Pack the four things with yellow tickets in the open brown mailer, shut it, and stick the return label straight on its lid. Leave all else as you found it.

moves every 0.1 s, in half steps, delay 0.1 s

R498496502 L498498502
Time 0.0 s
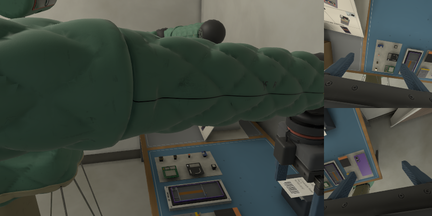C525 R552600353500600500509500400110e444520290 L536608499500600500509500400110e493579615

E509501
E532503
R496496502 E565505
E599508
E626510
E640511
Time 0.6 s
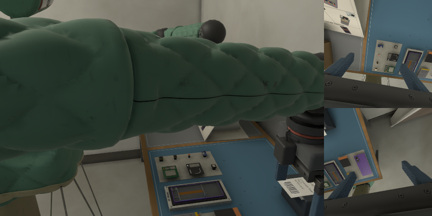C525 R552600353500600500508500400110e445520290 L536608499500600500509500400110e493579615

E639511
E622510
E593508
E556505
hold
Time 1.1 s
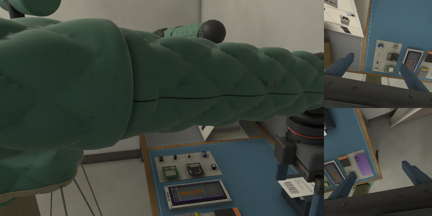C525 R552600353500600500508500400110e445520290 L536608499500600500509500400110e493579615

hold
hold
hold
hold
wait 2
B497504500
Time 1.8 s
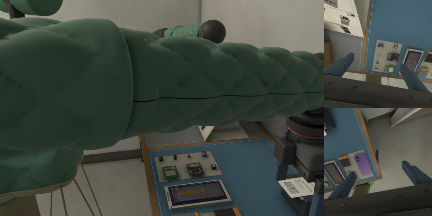C525 R552600353500600500508500400110e445520290 L536608499500600500509500400110e493579615

B492511500
B486518500
B481525500
B476532500
B472539499
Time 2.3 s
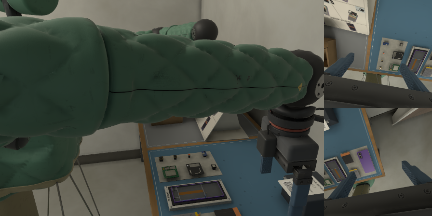C525 R545600361500600500508500400110e439519296 L529608507500600500509500400110e487579622

B468543499
B464548500
L499498498 B460553500
B458556500
B456559500
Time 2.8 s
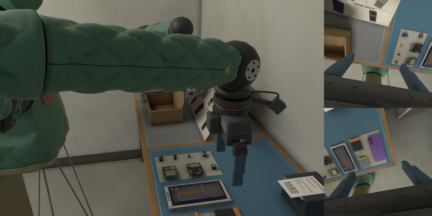C525 R525600383500600500508500400110e420519317 L509608529499600500508500400110e469579642

B457559500
B456559499
B455559499
B456558500
B459555500
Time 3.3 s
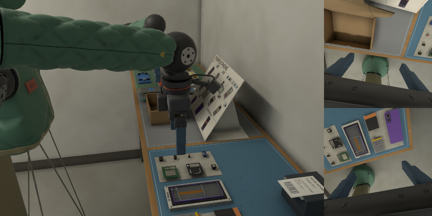C525 R500600411500600500508500400110e395520345 L484608557500600500508500400110e444579670

B462552500
B465547500
B469542500
B474535500
B479528500
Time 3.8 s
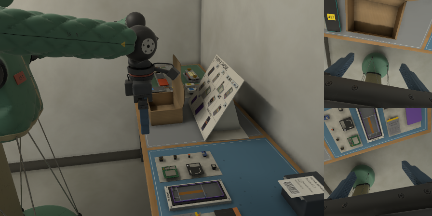C525 R480600435500600500508500400110e374520370 L464608581500600500508500400110e424579694

B483523500
B488515500
B494508500
hold
hold
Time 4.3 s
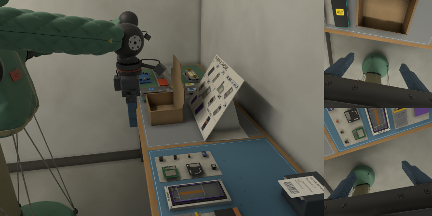C525 R472600443500600500508500400110e365520379 L457607589500600500508500400110e415579704

hold
hold
hold
hold
hold
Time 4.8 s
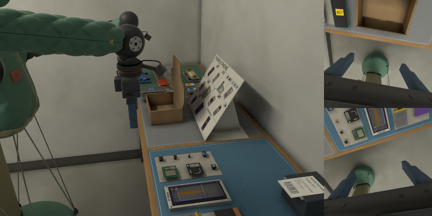C525 R473600442500600500508500400110e365520379 L457608588500600500508500400110e415579704

hold
R498498501 L498498501
E489501
E463503
E428506
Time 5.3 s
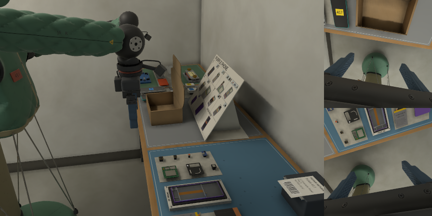C525 R473600442500600500508500400110e365520379 L457608588500600500508500400110e415579704

E396508
E376510
E373511
E389510
E421507
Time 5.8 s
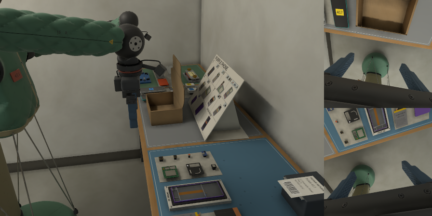C525 R473600442500600500508500400110e365519379 L457608588500600500508500400110e415579704

hold
hold
hold
hold
hold
hold
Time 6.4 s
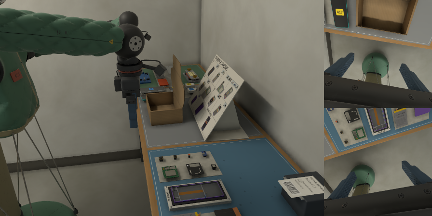C525 R473600442500600500508500400110e365519379 L457608588500600500508500400110e415579704

hold
L503508517500498500500
L510522534500498500496
L516538556500496500500
L522548569500494500493
L527556578500492500500
L528558580500492498497
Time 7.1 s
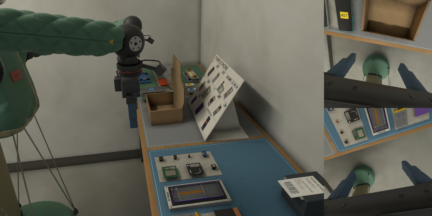C525 R473600442500600500508500400110e365519379 L461615598499600500511500401103e409583710

L526560580500492498500
L528560582500494500500
L528560582500494500500e458522533
L528558582500492498495
L528558582500492498500
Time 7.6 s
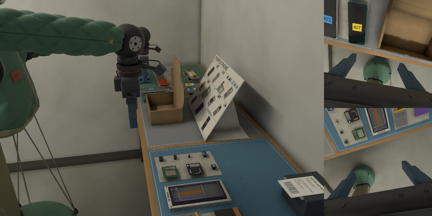C525 R473600442500600500508500400110e365520379 L469631619499600500517500401100e396590721

L528558582500492500497
L527556578500494500500
L524552571500494498500
L517538554500494498500
L513526539
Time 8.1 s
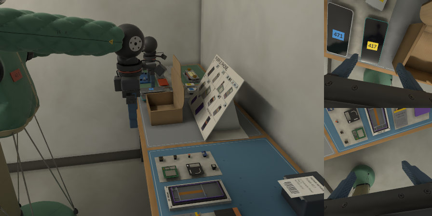C525 R473600442500600500508500400110e365520379 L476646639500600500523500403092e386595727

L507510519
hold
hold
hold
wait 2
L495496503
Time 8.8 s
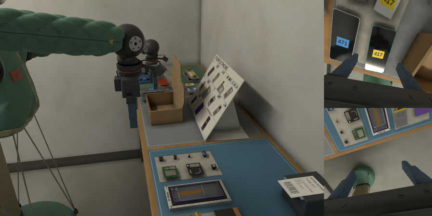C525 R473600442500600500508500400110e365520379 L478650644500600500525500403092e384596729

hold
hold
L498496500
hold
L498500500
L498518500
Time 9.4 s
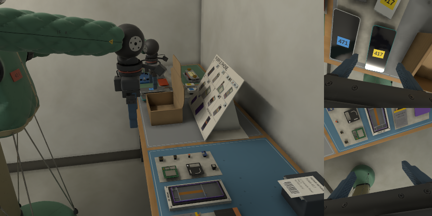C525 R473600442500600500508500400110e365520379 L478650644500600500525500403092e384596729

L500538500
L500558500
L502564498500502500500e512520490
L500558498e512518490
L500542498
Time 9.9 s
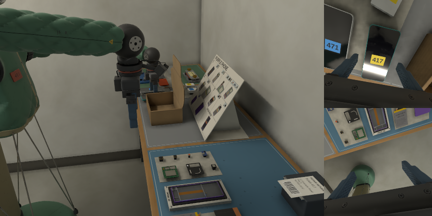C525 R473600442500600500508500400110e365520379 L478662643500600500524500403092e384599728

L498524500
hold
hold
L498498502500500500471
hold
hold
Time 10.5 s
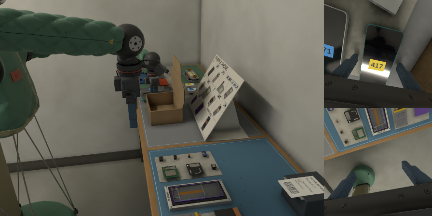C525 R473600442500600500508500400110e365520379 L478667643500600500524500403092e385601727

hold
hold
hold
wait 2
L498474500
L498450500498498500500
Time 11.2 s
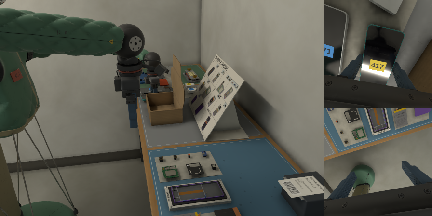C525 R473600442500600500508500400110e365520379 L478667643500600501524501403071e385601727

L494428491498490500500
L487420481500480500500
L483428471500470500500
L482444464500464500500
L483462460500462500500
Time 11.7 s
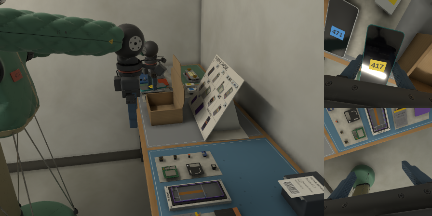C525 R473600442500600500508500400110e365520379 L476650638500600500540500408071e386597728

L489468459500460500500
L496476457500460500500
L502480456500460500500
L508488453500462500500
L515492452500462500500e544502467
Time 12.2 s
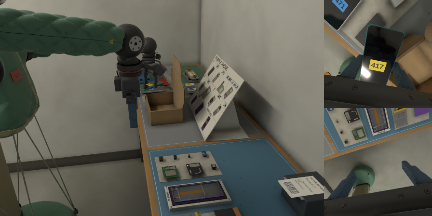C525 R473600442500600500508500400110e365520379 L475644627500600500570500428071e392596723

L517494450500462498500
L519494451500460498500
L517498450498462500500
L519498451498462500500
L519498451500462500500
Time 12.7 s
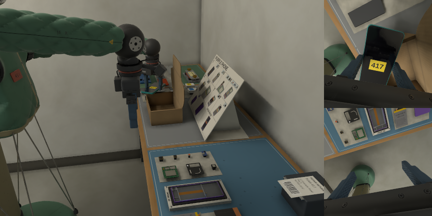C525 R473600442500600500508500400110e365520379 L480644614500600500590500456071e402597715

L519496451500460498500
L519496451500460498500
L517496450500462500500
L517496448498462500500
L519496451498462500500
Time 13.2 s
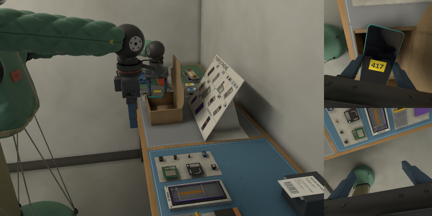C525 R473600442500600500508500400110e365520379 L486644600500600501600500490071e413599705

L518496456500464498500
L515496462500470500500
L508496479500482500500
L501496494
hold
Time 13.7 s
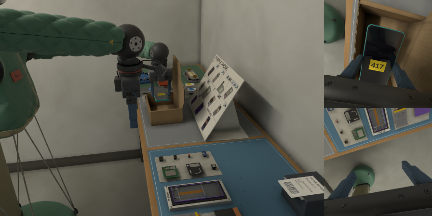C525 R473600442500600500508500400110e365520379 L490644591500600500599500515071e420600696

hold
hold
L498496502
L498508502
L498530502
L498558502
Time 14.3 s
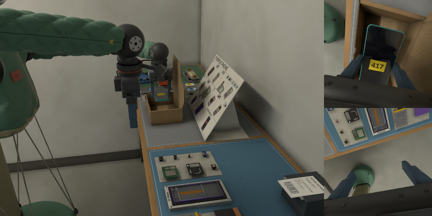C525 R473600442500600500508500400110e365520379 L490644591500600500599500515071e420600696

L496582501
L496586501
L496570499
L498548500
L496532499e501516492
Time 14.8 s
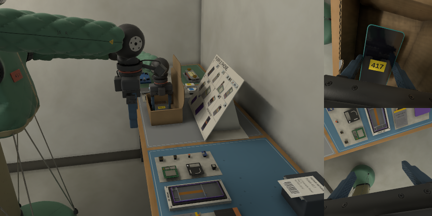C525 R473600442500600500508500400110e365520379 L489663591500600500599500515071e418609695

L498520502500500500511e503506492
hold
hold
hold
hold
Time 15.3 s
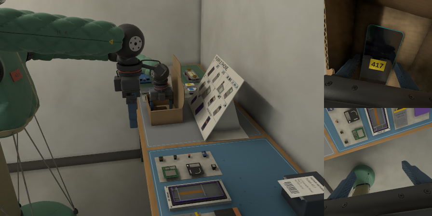C525 R473600442500600500508500400110e365519379 L489668591500600500599500515082e418610695

hold
L498474502
L498448502
L498418502
L495402505500502500500
L494396521500510498500
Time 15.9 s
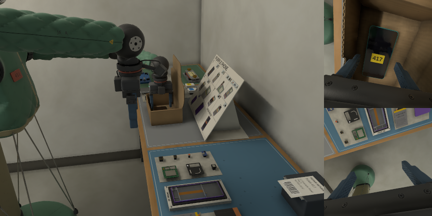C525 R473600442500600500508500400110e365519379 L489657591500600500599500515082e418607696

L488412545500518500500
L485444572500528500500
L481480586500536500497
L479500596500538500500
L478500598500540502500
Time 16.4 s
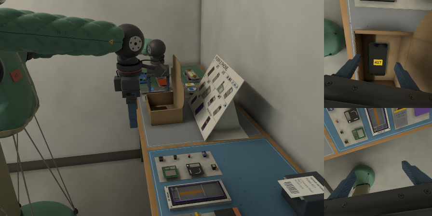C525 R473600442500600500508500400110e365519379 L486642606501600500600499492081e412598705

L477500595500540502500
L479500594500540500500
L482502592500540500500
L486502591500538500500
L496506589500538500497
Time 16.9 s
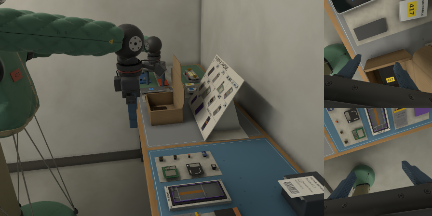C525 R473600442500600500508500400110e365520379 L481643630500600500591500458079e396596720

L509508585500540500500
L524512580500540500500e481496513
L537512576500538500500e493498505
L550514572500540500500e507502495
L557516569500540500500e516506489
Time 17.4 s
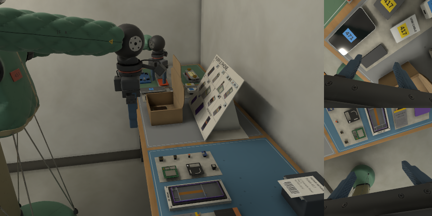C525 R473600442500600500508500400110e365519379 L487646651500600500571500429076e386595727

L559518567502540498500e521506485
L563518568502540498500e526506482
L561516566500538498500e528504481
L560516564500536500500
L549512554500532500500
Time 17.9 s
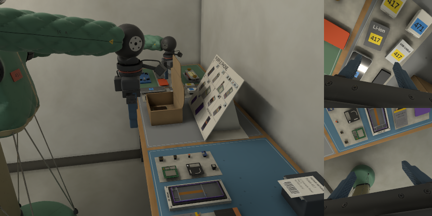C525 R473600443500600500508500400110e365520379 L503652668500600500542500409076e389595725

L536508537500524498500
L518502522500512498500
hold
hold
hold
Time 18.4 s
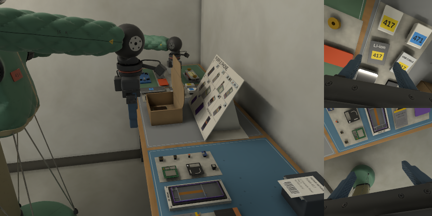C525 R473600443500600500508500400110e365520379 L510654675500600500529500404076e392596723

L498512500
L498530500
L498548500500498500500
L498552500500496500500
L498546500
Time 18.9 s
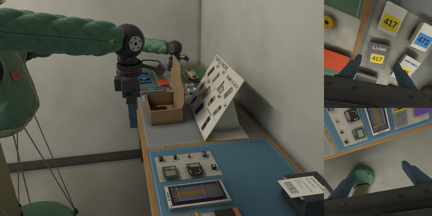C525 R473600442500600500508500400110e365520379 L510661675500600500530500405076e392598723

L498534502
L498516502
hold
hold
L498498500500500500474
hold
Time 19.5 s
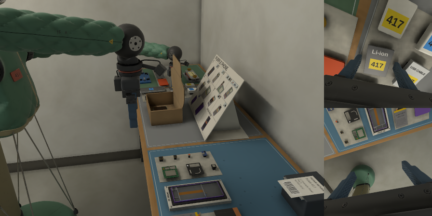C525 R473600442500600500508500400110e365520379 L510667675500600500531500405076e392601722

hold
hold
hold
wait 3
L498476500
L494452499
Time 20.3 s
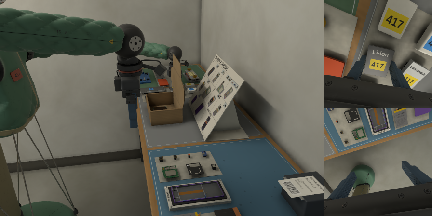C525 R473600442500600500508500400110e365520379 L510667675500600500531500405055e392601722

L481428493
L461420481
L435428468500504500500
L416446457500506500500
L410460445500506500500
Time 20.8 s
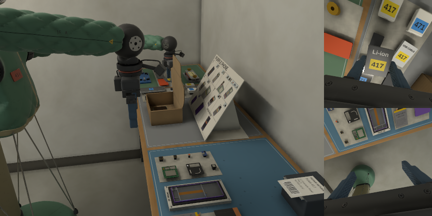C525 R473600442500600500508500400110e365520379 L500651670500600500529500404055e388595726

L421466433498506500500e486490510
L436472415498506502500e507492497
L456480403500508502500
L481488391500508502500
L497494390500506500500
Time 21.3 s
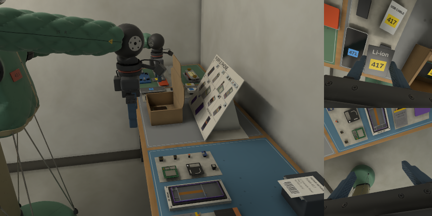C525 R473600442500600500508500400110e365520379 L485644650500600500523500403055e384593729

L503498391500504500500
L504498387500506500500
L506496389498506500500e574506440
L505496391498506500500
L505496395498506500500
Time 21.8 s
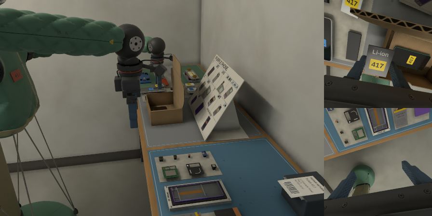C525 R473600442500600500508500400110e365520379 L486644621500600500519500402055e400595717

L505498405500506500500
L503498425
L501498447
L500496478
L499496494498502500500
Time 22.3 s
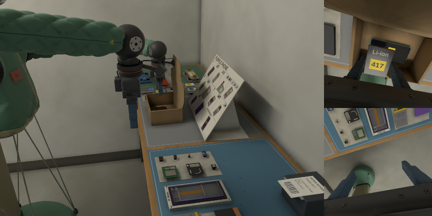C525 R473600442500600500508500400110e365520379 L488644601500600500515500401055e414596704

hold
hold
L498518502
L498544502
L498570502
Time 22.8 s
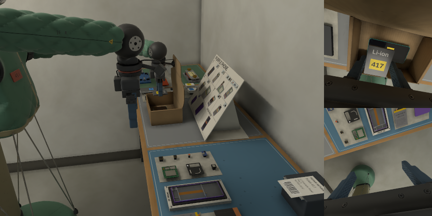C525 R473600442500600500508500400110e365520379 L488646600500600500514500401055e414597703

L500580502
L500572502
L498554502
L498536502
L498522502500500498512
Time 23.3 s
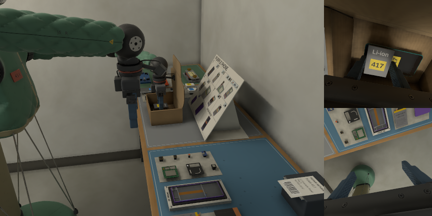C525 R473600442500600500508500400110e365520379 L488664600500600500514500401055e413605703

L498512502
L498502502500500500500
hold
hold
hold
L498474502
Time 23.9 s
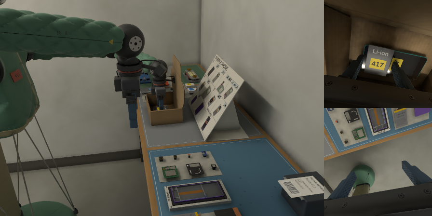C525 R473600442500600500508500400110e365520379 L488667600500600500514500401067e413607702

L498448502
L498418502
L497404508
L496402532500502500500
L493424562500504500500
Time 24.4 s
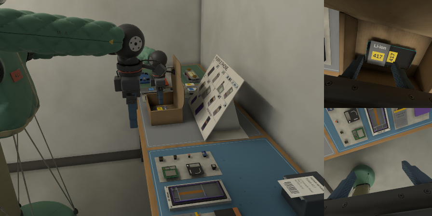C525 R473600442500600500508500400110e365520379 L488652601500600500514500401067e413601703

L492458592500504500500e459474546
L492484610500504500500
L491500616500504500500
L489504616500504500503
L492500614500504500500
